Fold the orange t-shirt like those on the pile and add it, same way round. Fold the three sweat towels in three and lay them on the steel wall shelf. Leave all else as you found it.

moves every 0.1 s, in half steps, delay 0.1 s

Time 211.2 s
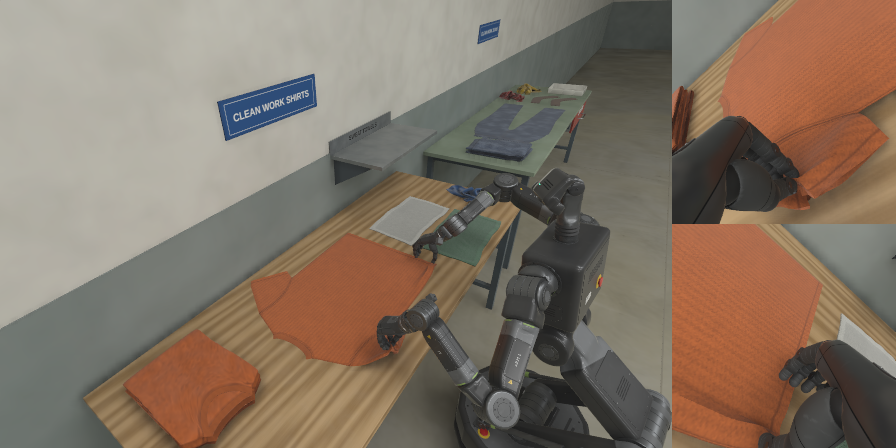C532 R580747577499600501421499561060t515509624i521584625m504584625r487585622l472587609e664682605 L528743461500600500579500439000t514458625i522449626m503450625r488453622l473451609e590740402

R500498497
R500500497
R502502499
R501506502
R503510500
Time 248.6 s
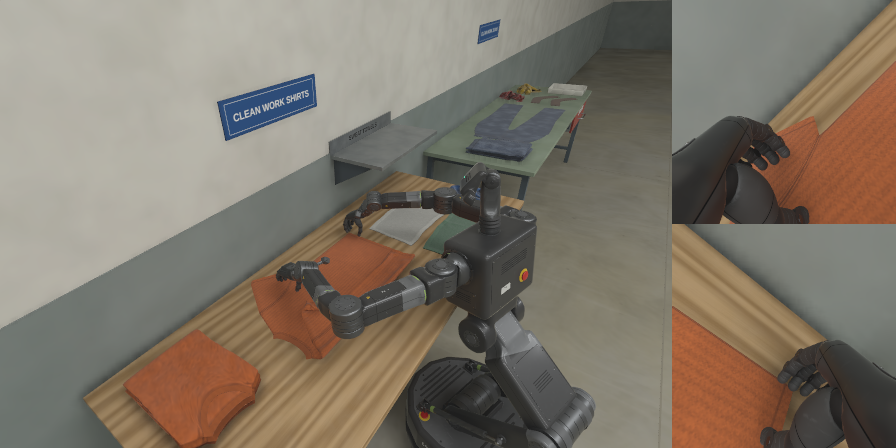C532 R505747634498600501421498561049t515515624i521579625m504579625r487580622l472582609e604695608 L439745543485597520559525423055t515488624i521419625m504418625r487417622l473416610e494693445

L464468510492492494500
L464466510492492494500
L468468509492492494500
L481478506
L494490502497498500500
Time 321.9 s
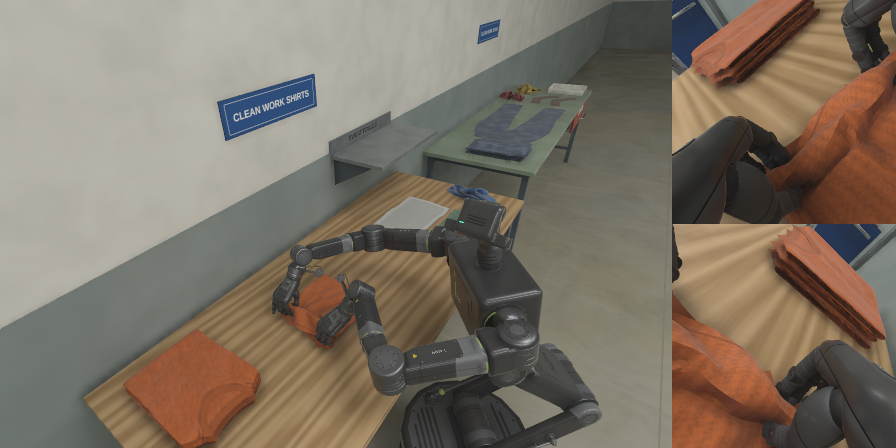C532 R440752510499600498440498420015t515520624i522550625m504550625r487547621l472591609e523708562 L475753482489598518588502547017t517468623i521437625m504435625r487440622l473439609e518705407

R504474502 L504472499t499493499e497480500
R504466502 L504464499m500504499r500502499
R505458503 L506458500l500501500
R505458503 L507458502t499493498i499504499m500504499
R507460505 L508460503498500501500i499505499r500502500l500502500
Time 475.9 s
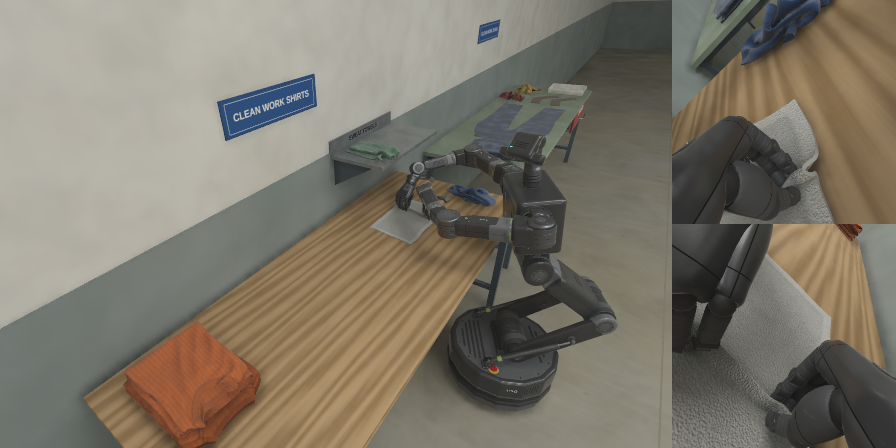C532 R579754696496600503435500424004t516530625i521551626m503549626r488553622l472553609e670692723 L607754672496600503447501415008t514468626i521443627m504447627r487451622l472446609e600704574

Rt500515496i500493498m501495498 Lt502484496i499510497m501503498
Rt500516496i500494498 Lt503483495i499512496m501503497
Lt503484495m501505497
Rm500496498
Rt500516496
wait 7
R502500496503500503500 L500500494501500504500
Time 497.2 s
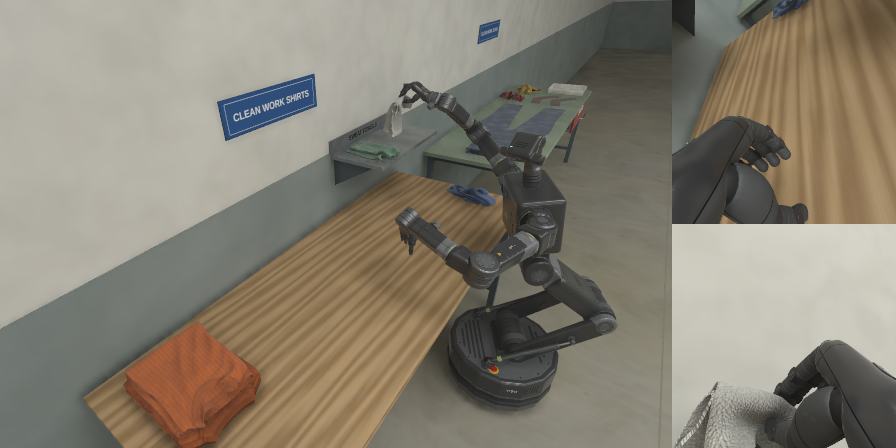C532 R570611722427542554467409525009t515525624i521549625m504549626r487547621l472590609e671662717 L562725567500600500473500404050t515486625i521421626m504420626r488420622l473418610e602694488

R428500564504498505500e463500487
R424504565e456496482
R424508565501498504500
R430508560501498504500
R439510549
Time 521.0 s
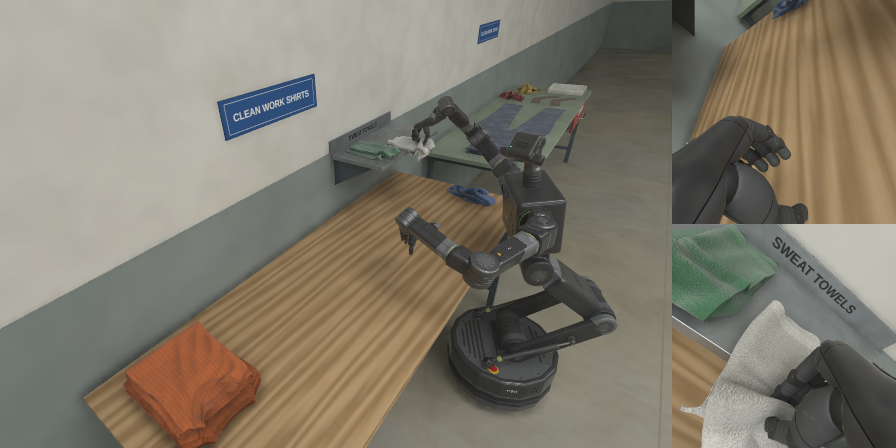C532 R595666709496600503421495562006t515526625i522547625m504548626r488598622l472591609e672667719 L562725567500600500473500404050t515486625i521421626m504420626r488420622l473418610e602694488

R504512499496502495500
R503510500496502495500
R502506499
R498504501497500497500e504494499
R494504505497500497500e500492497
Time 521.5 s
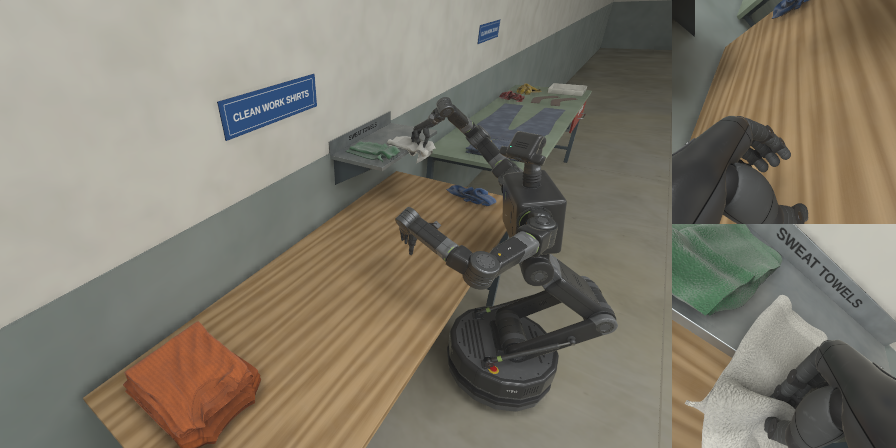C532 R595669708499600501422499562006t515526625i522547625m504548626r488601621l472591609e672668720 L563725566500600500473500404050t515486625i521421626m504420626r488420622l473418610e602694488

R491504508496500495500e495494497
R488504510e490500498
R486504512495500497500
R485504516
R483504514
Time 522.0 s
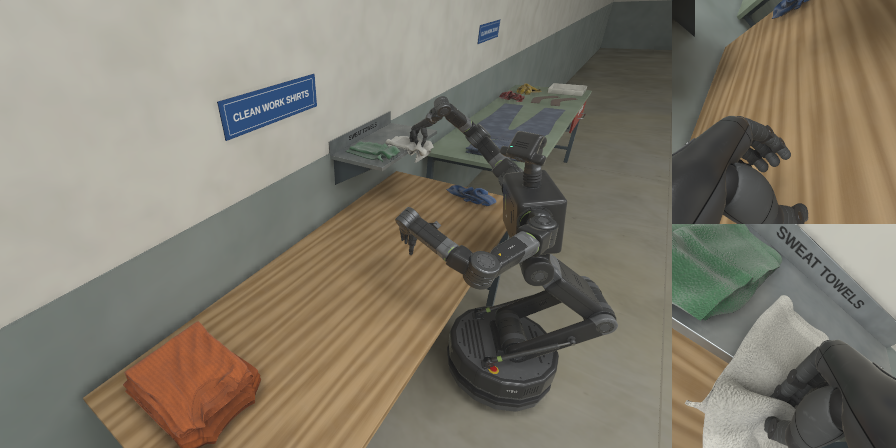C532 R593668710501600500422501562006t515526625i522547625m504548626r488599622l472591609e671666719 L563725566500600501473500404050t515486625i521421626m504420626r488420622l473418610e602694488

R482504516497500497500
R482504516
R482506516
R482506516
R482506516
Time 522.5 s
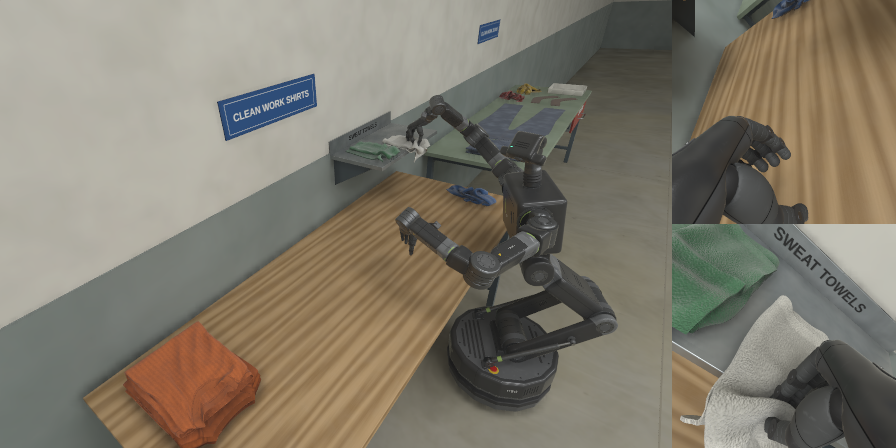C532 R589668713502600499422502562006t515525625i521546624m504547625r488598622l472591609e668665718 L563725566500600501473500404050t515486625i521421626m504420626r488420622l473418610e602694488

R483508514
R488508513
hold
hold
hold
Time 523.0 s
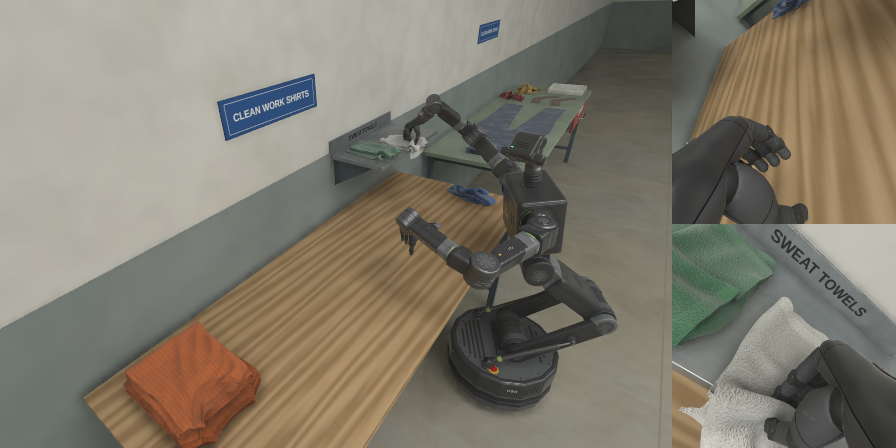C532 R586667716502600498422503562006t515525625i521546624m504546625r488598622l472591609e666664717 L563725566500600501473500404050t515486625i521421626m504420626r488420622l473418610e602694488

hold
hold
hold
hold
hold
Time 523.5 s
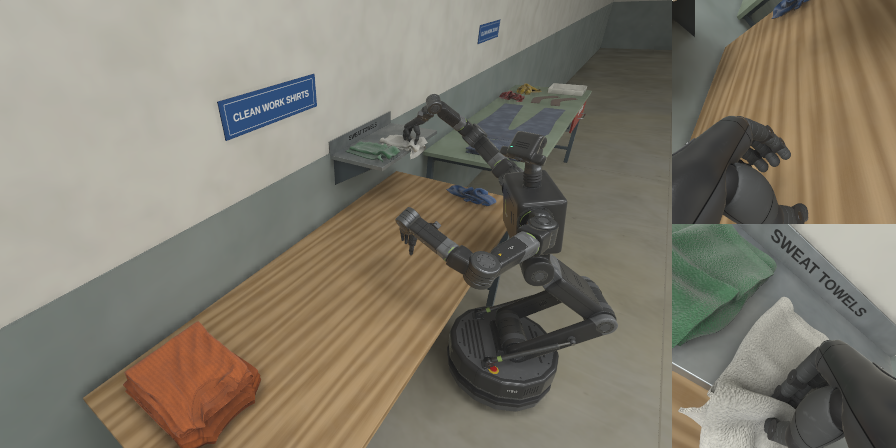C532 R586667716502600498422503562006t515525625i521546624m504546625r488598622l472591609e666664717 L563725566500600501473500404050t515486625i521421626m504420626r488420622l473418610e602694488

hold
hold
hold
Rt498494500
Rt498491500
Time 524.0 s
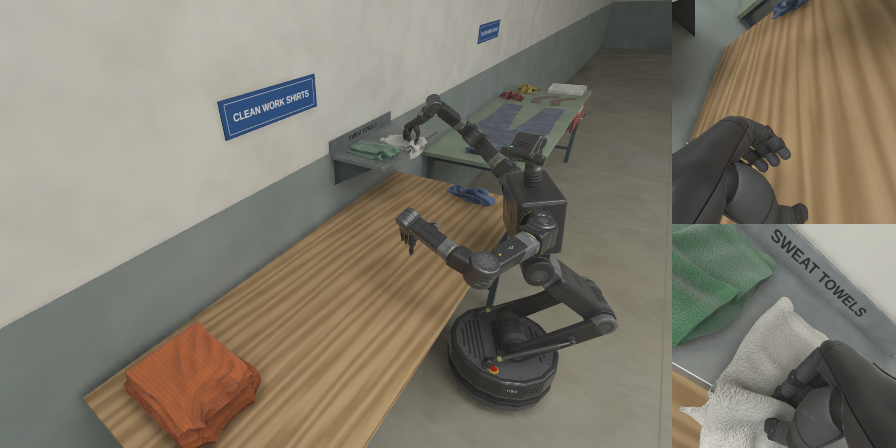C532 R586667716502600498422503562006t515525625i521546624m504546625r488598622l472591609e666664717 L563725566500600501473500404050t515486625i521421626m504420626r488420622l473418610e602694488

Rt496488501
Rt497488500
Rt498488500
Rt498488499
Rt498489499
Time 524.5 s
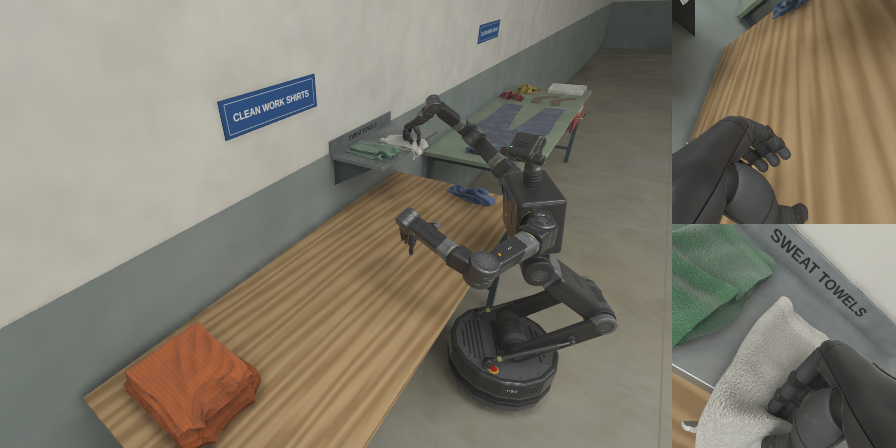C532 R585668716502600499422502562021t510507625i521542622m505544624r488598622l472591609e666665717 L562725566500600501473500404050t515486625i521421626m504420626r488420622l473418610e602694488

Rt499491499
Rt499492499
Rt499493499
Rt499493499
Rt499493498
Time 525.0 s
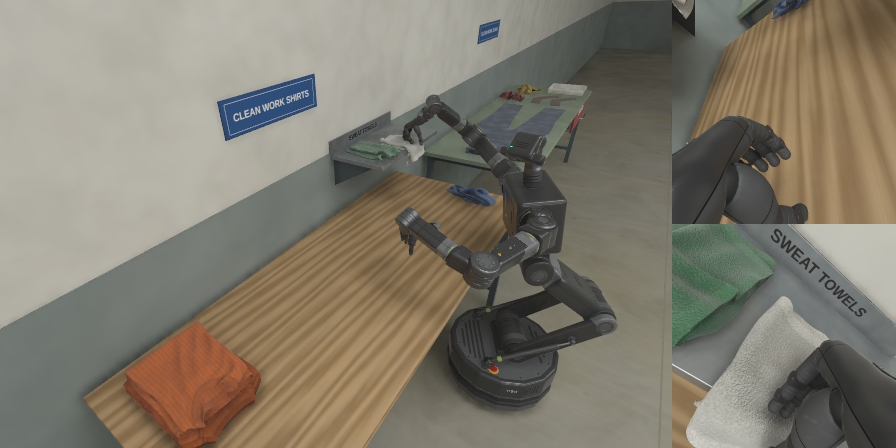C532 R585668716502600499422502563034t508493623i521541622m505544624r488598622l472591609e666665717 L562725566500600501473500404050t515486625i521421626m504420626r488420622l473418610e602694488

Rt499491497
Rt499490496
Rt499493497
Rt499494497
hold
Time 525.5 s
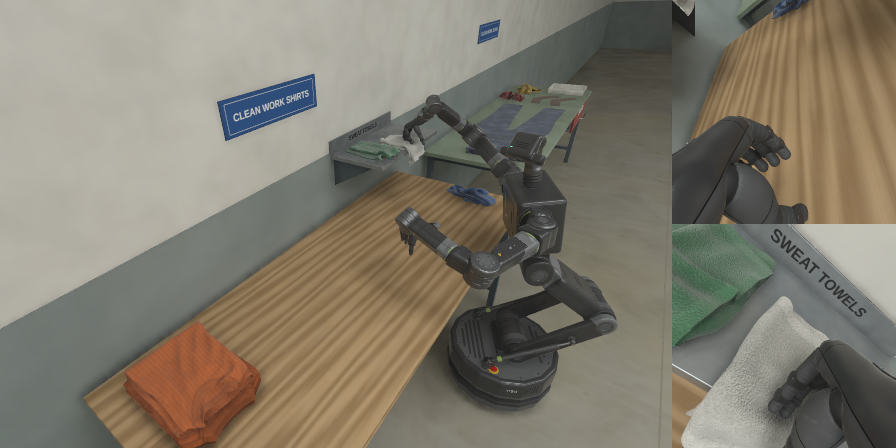C532 R585668716502600499422502563046t507481619i521541622m505544624r488598622l472591609e666665717 L562725566500600501473500404050t515486625i521421626m504420626r488420622l473418610e602694488

Rt500499500
hold
hold
Rt500498499
hold
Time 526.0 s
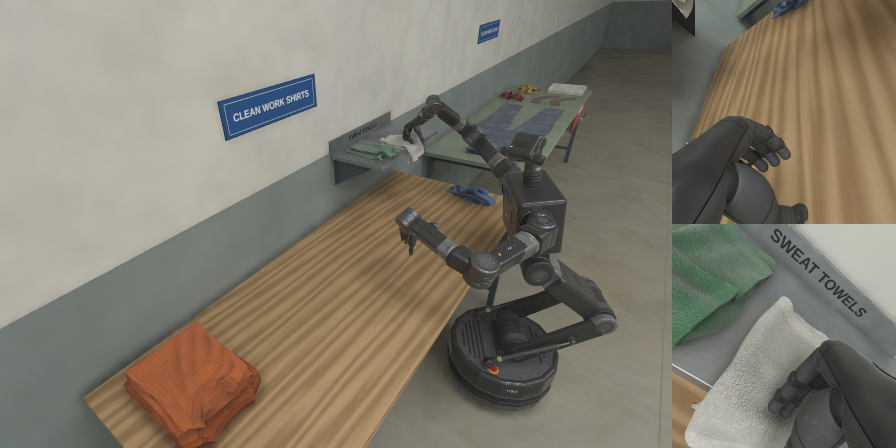C532 R585668716502600499422502562048t507479619i521541622m505544624r488598622l472591609e666665717 L562725566500600501473500404050t515486625i521421626m504420626r488420622l473418610e602694488

hold
hold
hold
hold
hold
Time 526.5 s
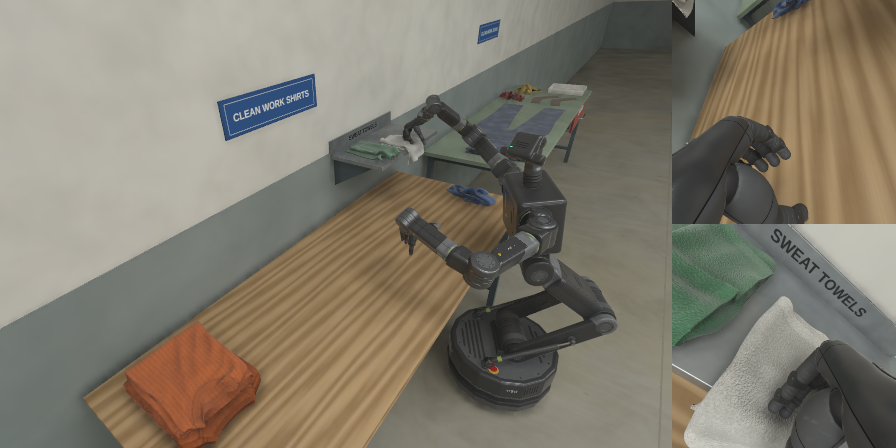C532 R585668716502600499422502562050t507477618i521541622m505544624r488598622l472591609e666665717 L562725566500600501473500404050t515486625i521421626m504420626r488420622l473418610e602694488

hold
hold
hold
hold
hold
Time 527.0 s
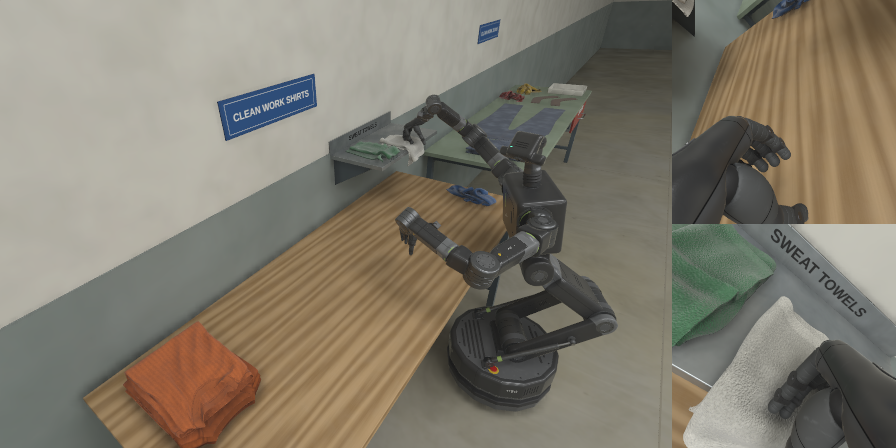C532 R585668716502600499422502562050t507477618i521541622m505544624r488598622l472591609e666665717 L562725566500600501473500404050t515486625i521421626m504420626r488420622l473418610e602694488

hold
hold
hold
R500504503500498500500t500501500
R500504503501498502500
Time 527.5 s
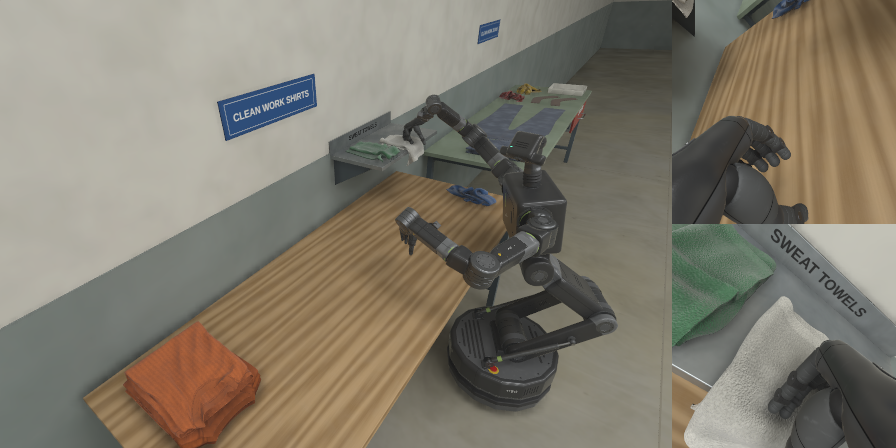C532 R585668716502600499422502562050t507477618i521541622m505544624r488598622l472591609e666665717 L562725566500600501473500404050t515486625i521421626m504420626r488420622l473418610e602694488

R498506504501500504500
R498504504501500504500t500502501
R495504504501500504500t500503501
R492504506503500503500
R491504508
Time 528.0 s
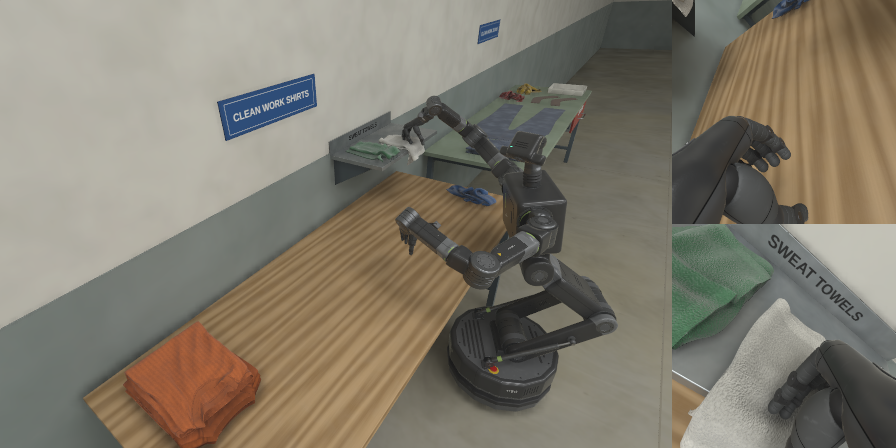C532 R584668717498600501422498562046t507480619i520541622m505543623r488598622l472591609e667665717 L562725566500600500473500404050t515486625i521421626m504420626r488420622l473418610e602694488

R489504509t500501501
R488502510t500501501
R488502513
R485504516t500498499
R482504516
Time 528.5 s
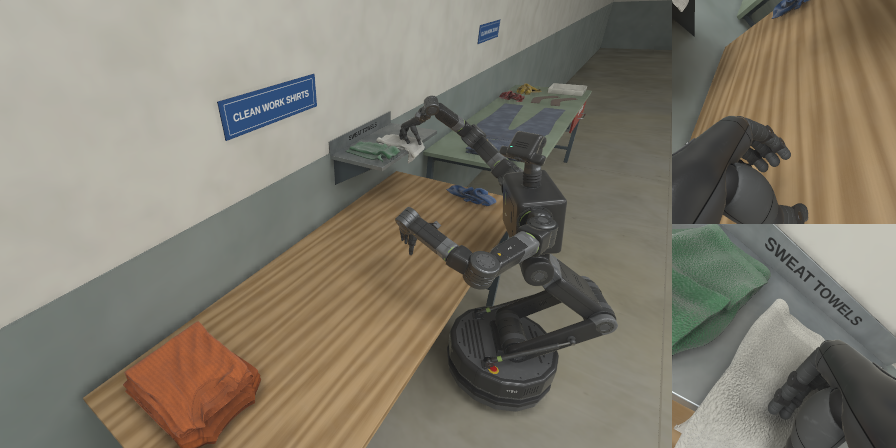C532 R581668720498600502422497562045t507482620i520540622m505543623r488598622l472591609e665665717 L562725566500600500473500404050t515486625i521421626m504420626r488420622l473418610e602694488

R479504515
R479504518
R477502519500498500500t500501500
R474502519
R474504519
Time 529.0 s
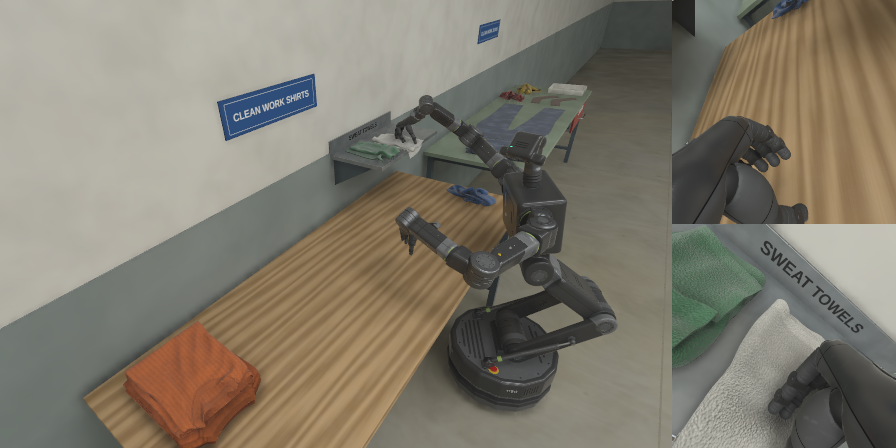C532 R575668724498600502421497561046t507480619i520540622m505543623r488598622l472591609e661664715 L563725566500600500473500404050t515486625i521421626m504420626r488420622l473418610e602694488

R476504521t500502501
R477504519
R477504519
R479504518t500500501e485492489
R480504517500498500500
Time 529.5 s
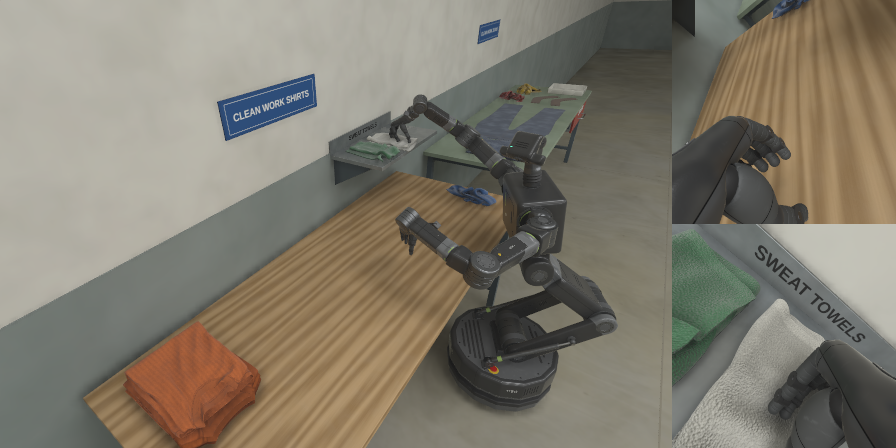C532 R569668729498600502421497561045t507481619i520540622m505543623r488598622l472591609e656663712 L563725566500600500473500404050t515486625i521421626m504420626r488420622l473418610e602694488

R482502516t500499500
R485504513t500496498
R491504508
hold
Rt500499500
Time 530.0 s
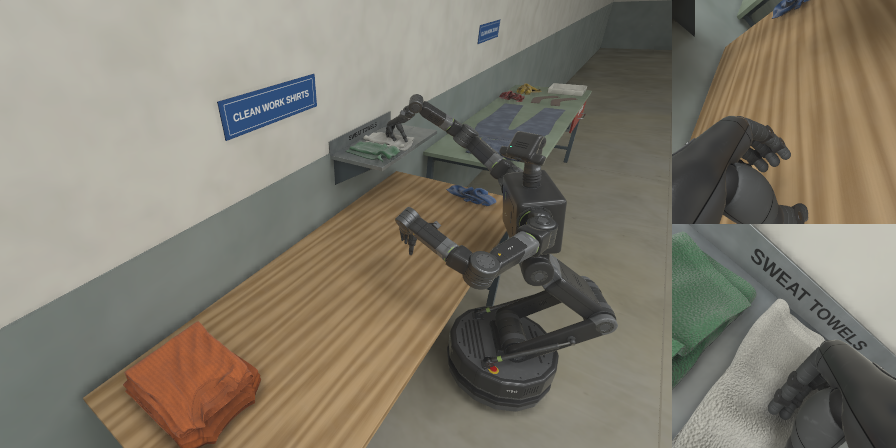C532 R565668731498600502421497561048t506479618i520540622m505543623r488598622l472591609e652661709 L562725566500600500473500404050t515486625i521421626m504420626r488420622l473418610e602694488

Rt500501501
hold
Rt500497499
Rt500497499
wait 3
Rt500498499
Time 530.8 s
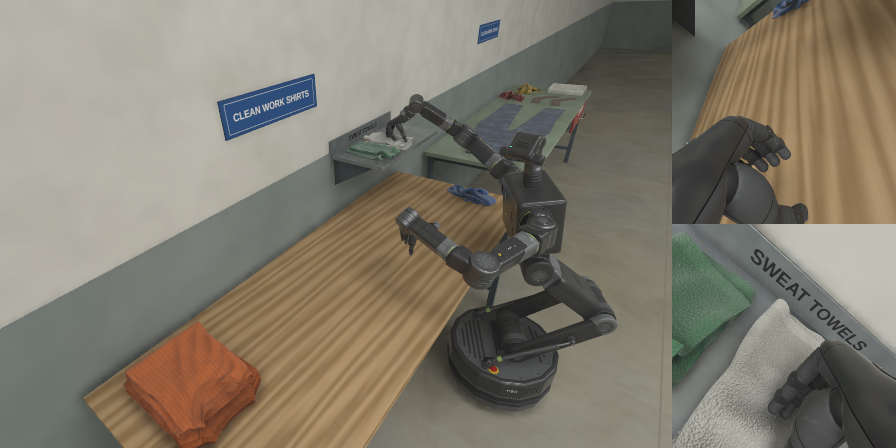C532 R565668731498600502421497561047t506479619i520540622m505543623r488598622l472591609e652661709 L562725566500600500473500404050t515486625i521421626m504420626r488420622l473418610e602694488

hold
R500504503
R497504505
R494504508
R494504508
R494498505
R498482504
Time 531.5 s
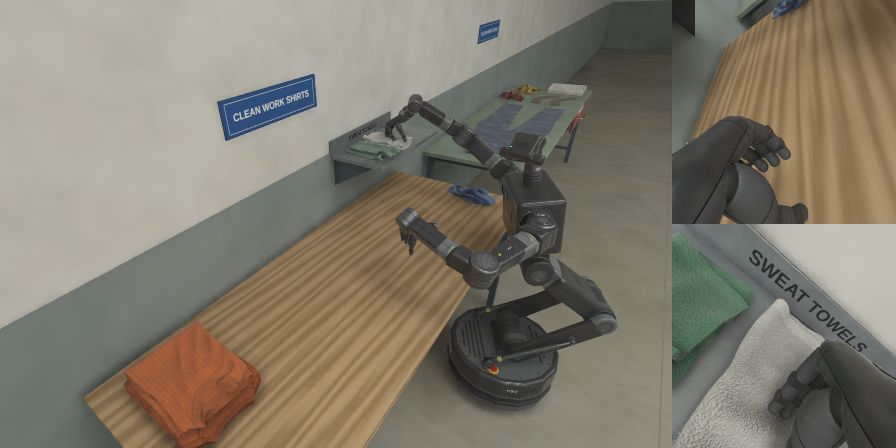C532 R564668733498600502421497561049t506478618i520540622m505543623r488598622l472591609e651661709 L563725566500600501473500404050t515486625i521421626m504420626r488420622l473418610e602694488

R503468500500500503500
R506458498502500506500
R507456499506500508500
R507460502509500511500
R505468503509500513500
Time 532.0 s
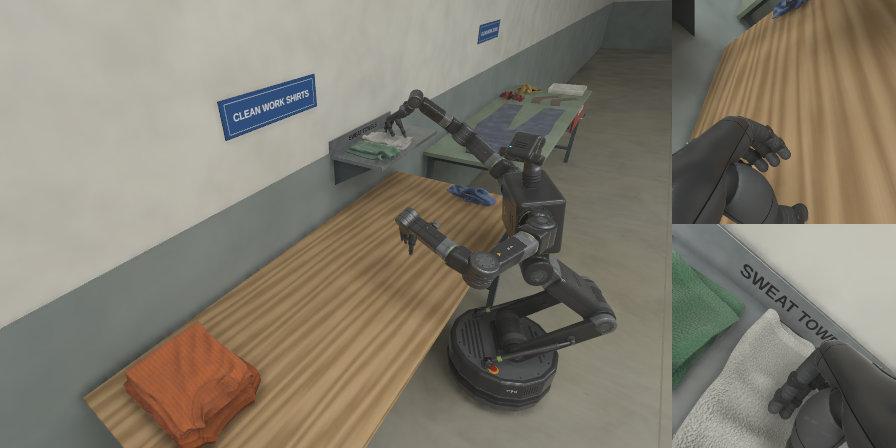C532 R564661733495600504421494561049t506478618i520541622m505543623r488601622l472591609e650658706 L562725567500600500473500404050t515486625i521421626m504420626r488420622l473418610e602694488

R505478506509500513500
R504486505508500509500
R504494502504500505500
hold
hold
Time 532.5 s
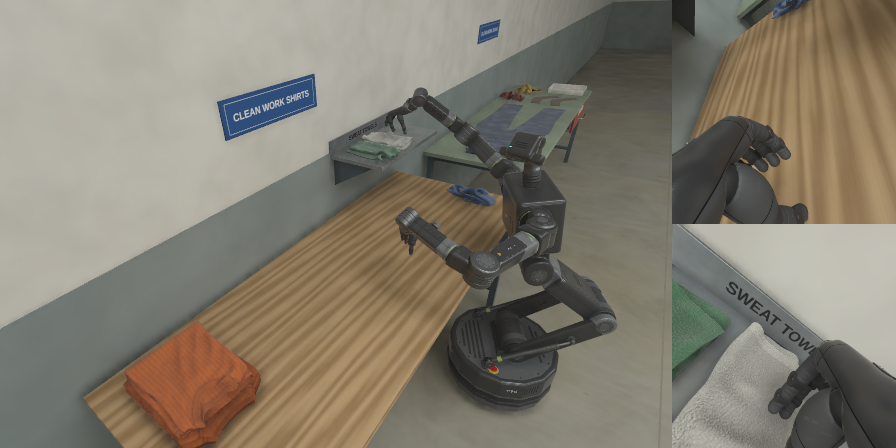C532 R564656735487599510422483560049t506478618i520541622m505543623r488601622l472591609e654658709 L562725567500600500473500404050t515486625i521421626m504420626r488420622l473418610e602694488

hold
R498496488t506525507i501518505m499523503r500480500l500493500
R496494480t508528507i502545505m499542504r500486500l500498500
R494492471500498500500t508520505i501544504m500543502r500495500l500505498
R494492468t504501501i499539499m500534499r500510500l500510497
R493492467500498500500m500517498e495490491
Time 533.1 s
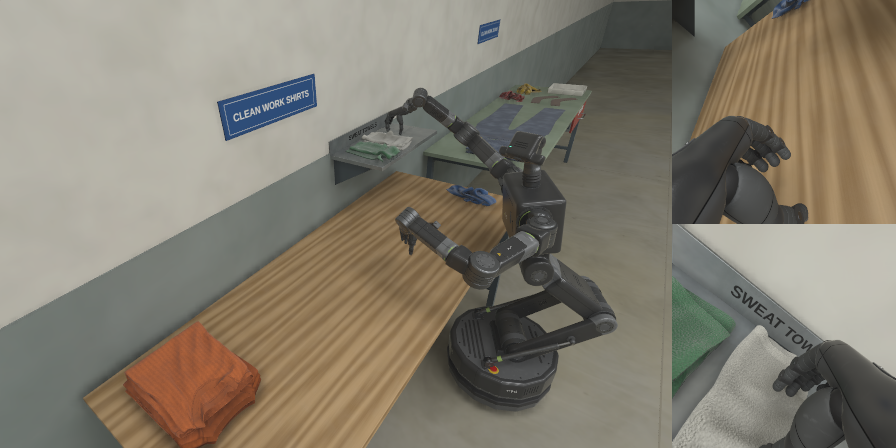C532 R563656732486599510421483560061t513502625i522577628m504579628r488588622l472589609e653658708 L562725567500600500473500404050t515486625i521421626m504420626r488420622l473418610e602694488

R491492465500498500500i499510498m500509499
R490492461500498500500m500503499
R491492458499498498500
R488494458499498498500
R486494456499498498500
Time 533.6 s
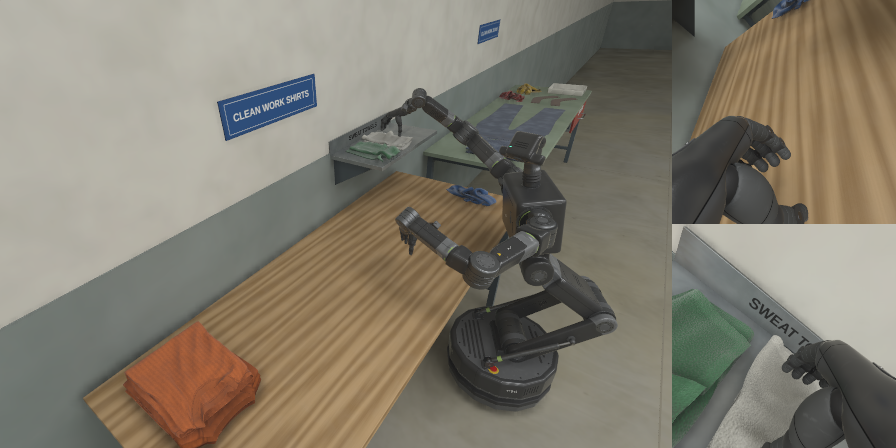C532 R560654723487599510420483558085t515496625i521596625m504597625r488597622l472595606e651656706 L562725567500600500473500404050t515486625i521421626m504420626r488420622l473418610e602694488

R486494456499498498500
R485496458
R482498457497500497500
R481498456
R479498454497500497500
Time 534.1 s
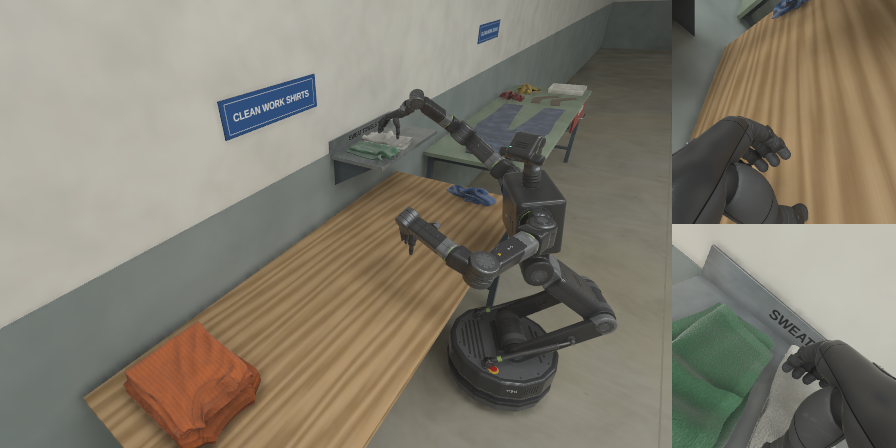C532 R556654712488599508420486558085t515496625i521597625m504597625r488597622l472595606e646654701 L562725567500600500473500404050t515486625i521421626m504420626r488420622l473418610e602694488

R479500454496500495500e474486467
R478504456495500494500e472486464
R479504457496500493500
R479508460496500493500
R479508463496500495500
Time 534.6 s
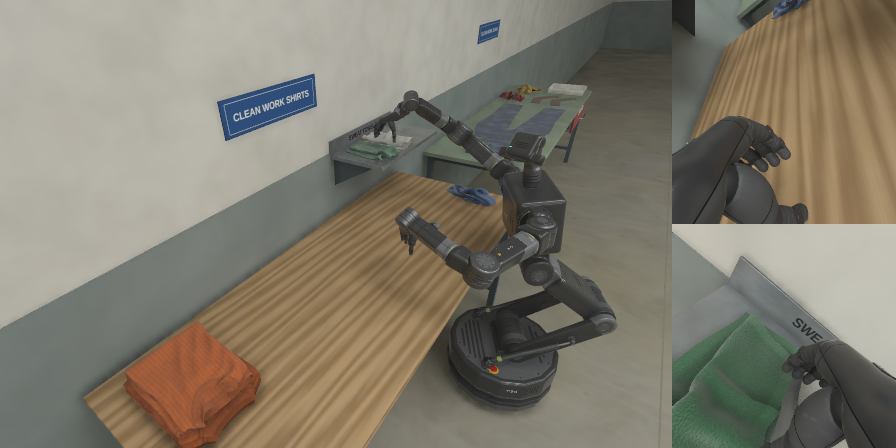C532 R550655701492600505419491558085t515496625i521597625m504597625r488597622l472595606e639651693 L562725566500600500473500404050t515486625i521421626m504420626r488420622l473418610e602694488

R483510467496500495500
R487510472496500495500
R490512479496500495500
R494512484
R497518490499500498500
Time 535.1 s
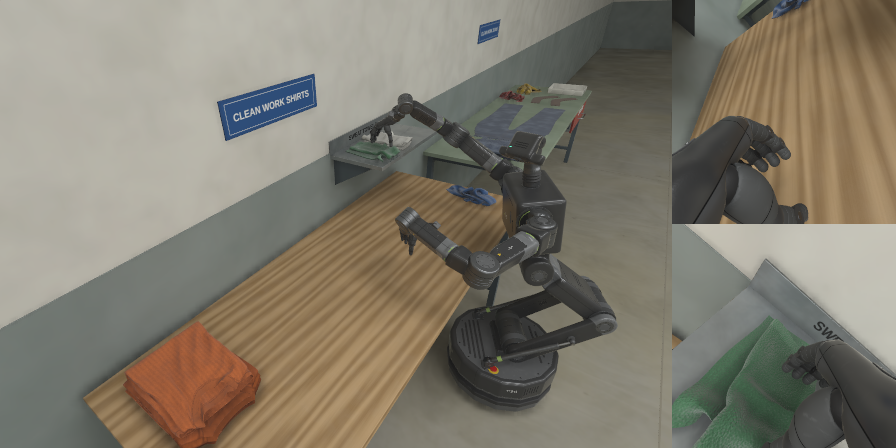C532 R545658692498600502419497558085t515496625i521597625m504597625r488597622l472595606e633651686 L562725566500600500473500404050t515486625i521421626m504420626r488420622l473418610e602694488

R498524491499500498500
R499528496
R499530496499498498500
R500528497
R503524497
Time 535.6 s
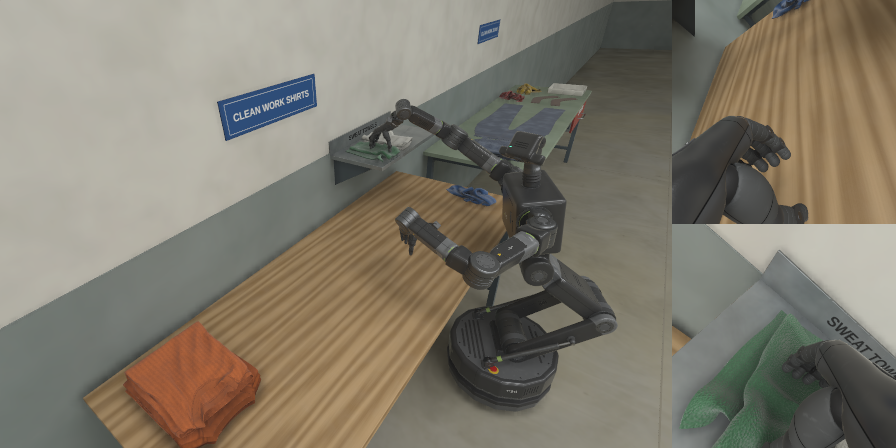C532 R543665690499600501418499558085t515496625i521597625m504597625r488597622l472595606e632654688 L562725566500600501473500404050t515486625i521421626m504420626r488420622l473418610e602694488

R509514495
R515504490
R520502486i500499500r500499500l500501500e508496509
R525500484t500505501i500496501m500497501r500494500l500497502e513496512
R528500481t500509501i500494501m500496500e515496514
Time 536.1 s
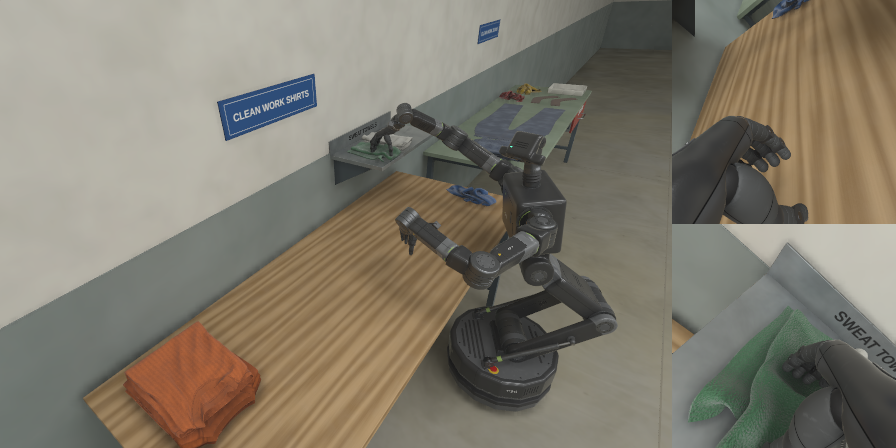C532 R545668689499600501418499558086t515496625i521598625m504598625r488597622l472595606e634656691 L562725566500600501473500404050t515486625i521421626m504420626r488420622l473418610e602694488

R530502480t500510501i500493501
R532502478m500497500
R534502479t501502500m500497500r500497500l500499501
R535500476t500499500i500498500l500498501
R536502474t500497500r500497500
